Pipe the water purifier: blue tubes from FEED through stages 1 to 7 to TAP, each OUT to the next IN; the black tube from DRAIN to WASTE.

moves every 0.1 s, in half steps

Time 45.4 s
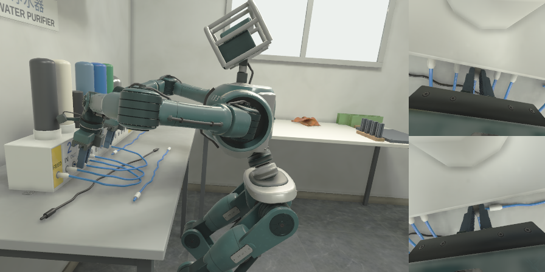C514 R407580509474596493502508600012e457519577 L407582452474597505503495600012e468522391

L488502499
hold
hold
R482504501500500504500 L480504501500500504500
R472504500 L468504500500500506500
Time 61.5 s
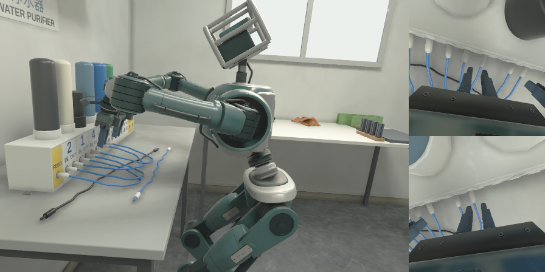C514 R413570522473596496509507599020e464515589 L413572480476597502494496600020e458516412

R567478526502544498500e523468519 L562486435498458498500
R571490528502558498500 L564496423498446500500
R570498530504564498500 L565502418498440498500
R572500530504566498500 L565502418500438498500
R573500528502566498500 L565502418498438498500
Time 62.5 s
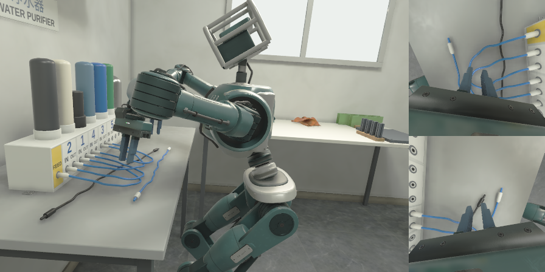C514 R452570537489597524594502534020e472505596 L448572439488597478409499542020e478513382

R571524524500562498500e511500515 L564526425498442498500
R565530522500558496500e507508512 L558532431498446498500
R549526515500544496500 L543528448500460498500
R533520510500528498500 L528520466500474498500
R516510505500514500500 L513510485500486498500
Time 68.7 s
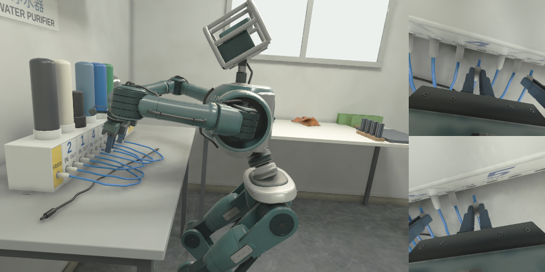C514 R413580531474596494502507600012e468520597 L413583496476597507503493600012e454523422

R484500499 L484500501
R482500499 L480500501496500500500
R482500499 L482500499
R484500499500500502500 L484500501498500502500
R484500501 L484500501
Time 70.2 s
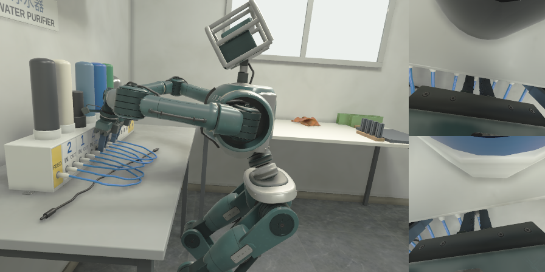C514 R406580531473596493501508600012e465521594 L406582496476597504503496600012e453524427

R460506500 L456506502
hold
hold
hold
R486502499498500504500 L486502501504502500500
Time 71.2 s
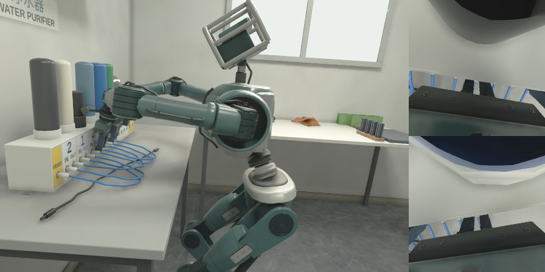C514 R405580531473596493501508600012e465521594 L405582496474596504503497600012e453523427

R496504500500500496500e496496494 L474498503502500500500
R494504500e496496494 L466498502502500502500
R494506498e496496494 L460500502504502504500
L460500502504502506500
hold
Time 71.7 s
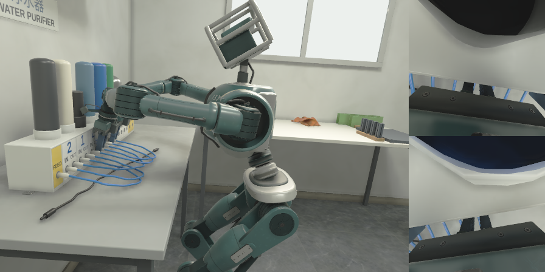C514 R405580531473596493502508600012e465520593 L404582496475597503503498600012e453523428

hold
R498502498 L486500501504500502500
R502500498 L502502500504500498500
L506502500504500496500
R500500500
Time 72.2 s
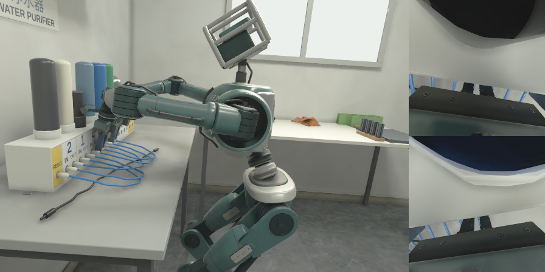C514 R405580531474596493502508600012e465520594 L404582496475597503503497600012e453523428

hold
hold
L502500502502500498500
R500500500500500500510 L500500502500500500510
R500500500500500500508 L500500502500500500508
hold
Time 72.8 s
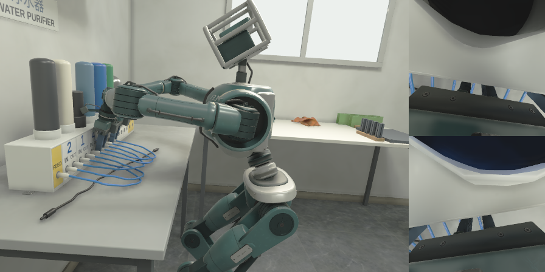C514 R405579531474596493501508600020e465520594 L404582496475597503503498600020e453523428

hold
L502500498
R502492500 L504492498
R508482502 L508482498
R518466507500502500500 L518466495
R527456518500506500500 L529454492
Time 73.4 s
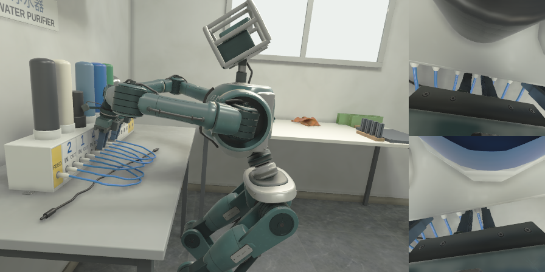C514 R407576531474596493502508600020e466518595 L406578495475597503503497600020e453521426

R530454536500516498500 L533454490
R529464560500528496503 L535464488498498500503
R519480585500542494500 L529480490498494500500
R510492603500554492500 L522492493500492500500
R506500609501560490500 L516500495500494500500e504488494
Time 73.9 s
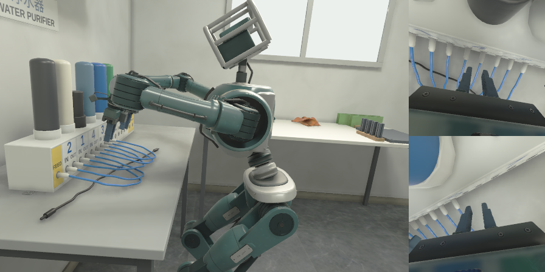C514 R413568549477597500531507595023e475516605 L414570493475597502499498600023e455516422

R506500611500564492500e536502534 L514502495498494500500
R508500611498564492500e536502532 L514500495498494500500
R510500609498562492500e538504532 L516500497500492498500
R514500609496562492500e538508530 L516502495500492498500
R514500609496562494500e536510528 L514502495500492500500
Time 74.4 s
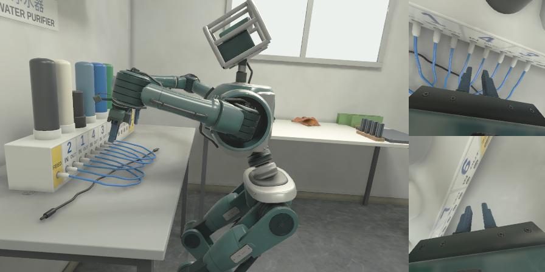C514 R416568578488599508579505561023e486517614 L418571491475597500493498600023e456514421

R512500607496560494500e533510524 L514502495498494500500
R510500609496562494500e529510520 L514500495498494500500
R506502605494562496500e523510515 L516500495498494500500
R502504604494562498500e517508511 L516500495500492500500
R500508606494562498500 L514500495500492500500
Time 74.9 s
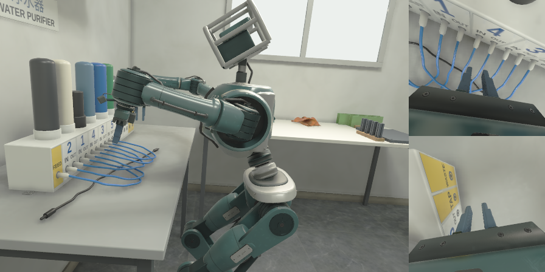C514 R418569606497600506600502509023e492520618 L422571490475597497486500599023e456513420

R498510604494560498500 L514502495500494500500
R494514598494558500500 L514502495498494500500
R491514588494552502500 L514502495498494500500
R488512567496540502500 L510502497500494500500
R490508541498524500500 L506500498
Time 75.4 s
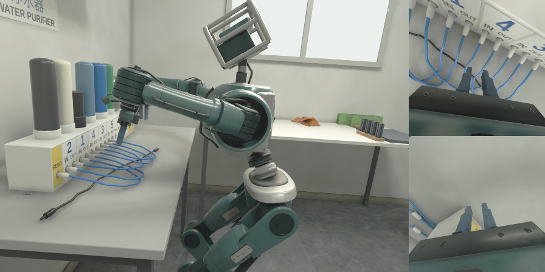C514 R417572631500600500592500460023e490522618 L425571489474597495481500598023e457512419

R493504518500512500500
hold
hold
hold
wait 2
R498500500
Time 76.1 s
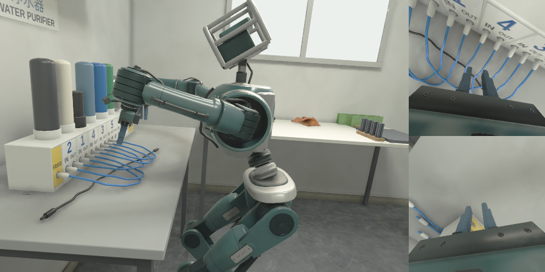C514 R416572633500600500589500455023e489522617 L426571489475597495480500598023e457512419

hold
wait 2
B499499501
B499497502
B499493504
B499488507
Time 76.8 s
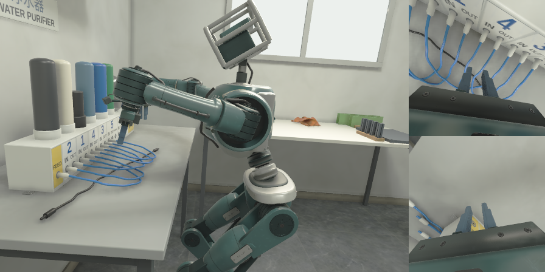C514 R415572634500600500590500456023e488522618 L426571489475597495480500598023e458512419

B498484509
B498481511
B497478513
B497474516
B497471517
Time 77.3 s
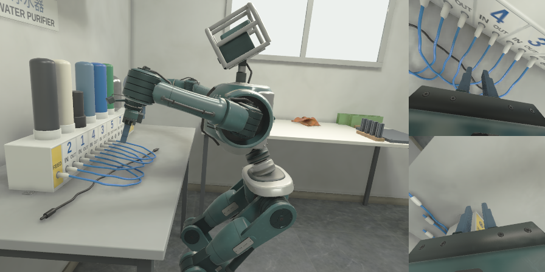C514 R410572639500600500592500460023e484522626 L428571495475597494475500597023e462512426

B497469518
B496467520
B496464521
B496463522
B496462523
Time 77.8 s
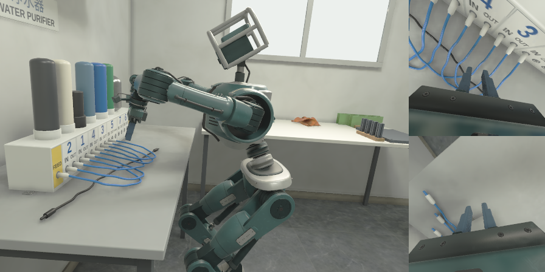C514 R401572647500600500594500467023e476522639 L429571505475597492468500595023e469512439

B496461523
B496460523
B496460523
B496461523
B496461523
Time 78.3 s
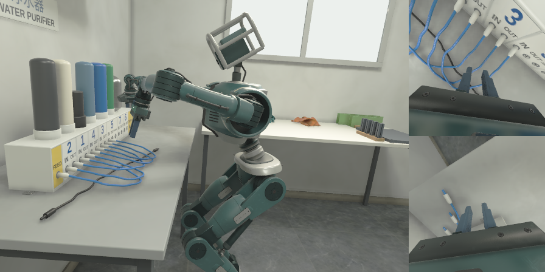C514 R390572655500600500597500475023e465522654 L430571516476597490460500592023e475512454

B496463522
B496465521
B497467520
B497469518
B497471517
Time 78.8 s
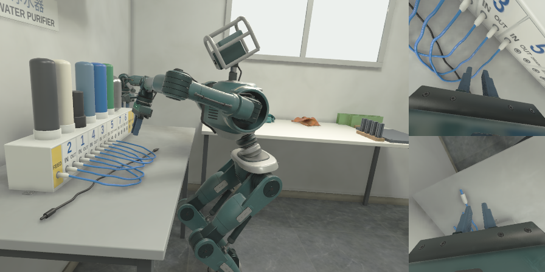C514 R380572661500600500598500483023e454522666 L430571526477597488453500588023e480512467

B497475515
B497478513
B498482511
B498485509
B499489507
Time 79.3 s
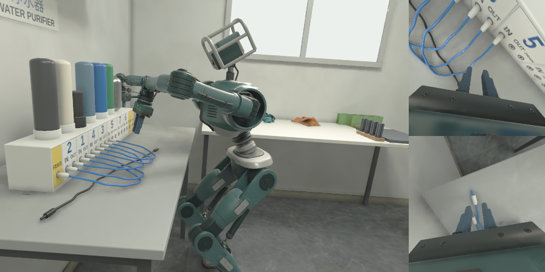C514 R373573665500600500599500487023e448522673 L430571532478597487449500586023e483512476

B499492504
hold
hold
hold
hold
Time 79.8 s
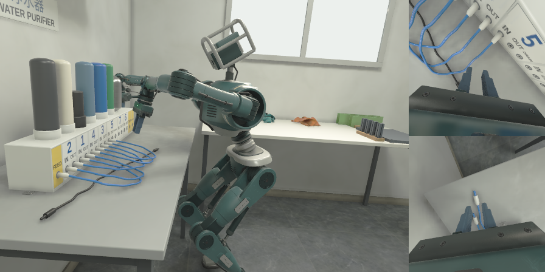C514 R372572666500600500599500488023e447522675 L430571533478597487449500586023e483512477

hold
R500514498
R498528496500500500497
R496546496
R496552496
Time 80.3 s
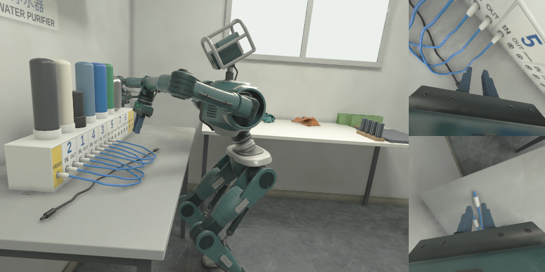C514 R372578665500600500599500488020e446524675 L430571533478597487449500586023e483512477

R498548496
R498542498
R500534500
R500528500
R500522500
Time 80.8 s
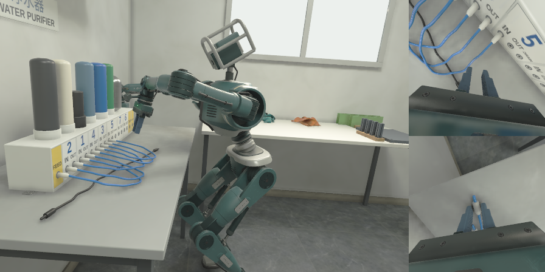C514 R372588665500600500599500488020e446528674 L430571533478597487449500586023e483512477

R500518500
hold
R500506500
hold
R500506500500500498480
hold
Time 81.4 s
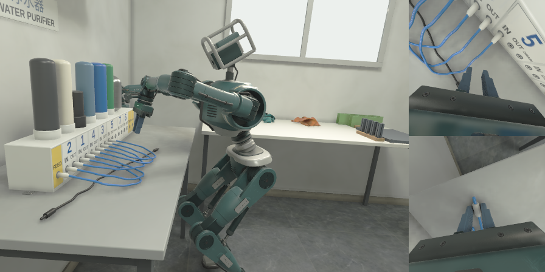C514 R371590665500600500599500487015e446529674 L430571533478597487449500586023e483512477

hold
hold
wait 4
R504498500
R506490500500502498500
R510476503500510500500 L500500498500498500500
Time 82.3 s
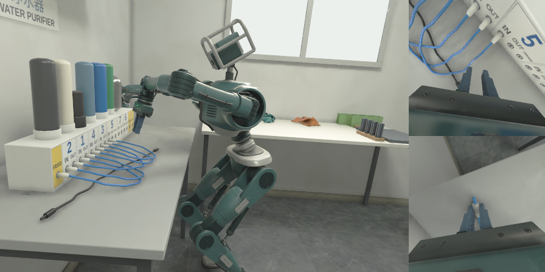C514 R372589665500600500599500487012e446528675 L430571533478597487449500586023e483512477

R518464505500520502500 L502500492500496500500
R532460510500536502500 L505500486500492500500
R544460508500548500500 L505500482500488500500
R556462507500558500500 L507502476500486500500
R564464502500562500500 L508502470500484500500
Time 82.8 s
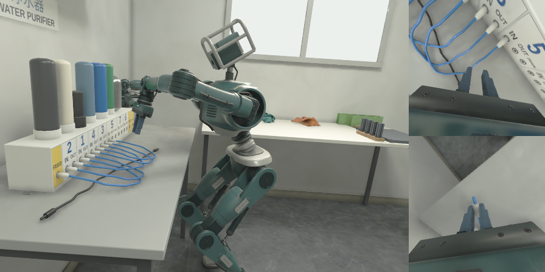C514 R381579666499600500589501454012e454526684 L431571529479597485442500581023e484512475

R573468492500564500500 L510502467500480500500
R581470483500566500500 L510502463500476500500
R590474471500564500500 L512502459500474500500
R592478459500562500500 L512502457500474500500
R589480447500560500500 L513502455500474500500
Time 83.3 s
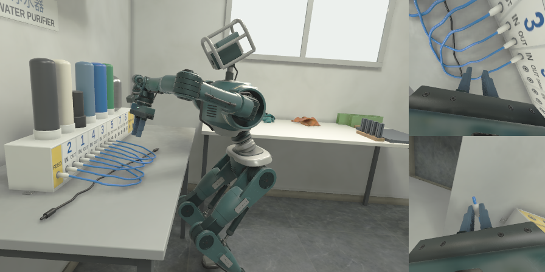C514 R403572661499600500549501413012e469530694 L434572519482596481426500567023e489512470

R584484437500556498500 L513504453498472500500
R578486428500552498500 L513504451498470500500
R575486420500552500500 L515502451500470500500
R571486416498550500500 L515502449500468500500
R569488412498546500500 L515502449500468500500
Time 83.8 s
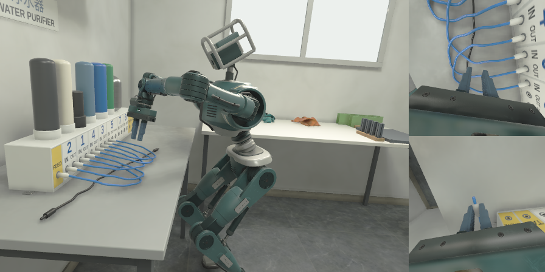C514 R424568641499600501502501400012e472530696 L438572506488596476410500545023e494513463

R563492409498542498500e469476480 L515502449500468500500
R557492405500540498500e455464473 L517504449500468500500
R552494403500536500500e446458463 L517504447500468500500
R550498401498532500500 L515504447500468500500
R548498399498530500500 L515502449500468500500
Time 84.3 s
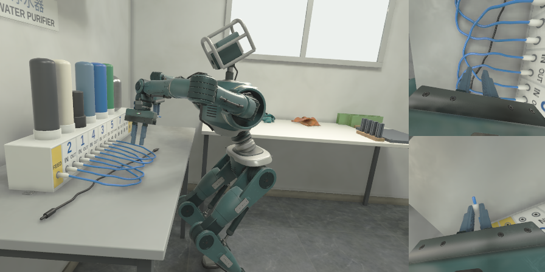C514 R437566619499600501471501404012e460522687 L442573494494596473402500519023e501514457

R548498399498530500500 L515502451500470500500e523498485
R546498398498530500500 L515502451500470500500
R546500400498528500500e443446407 L515502453500470500500
R544500398498528500500e448448395 L515504455498472500500
R544500398500526500500e454454387 L513504455498474500500
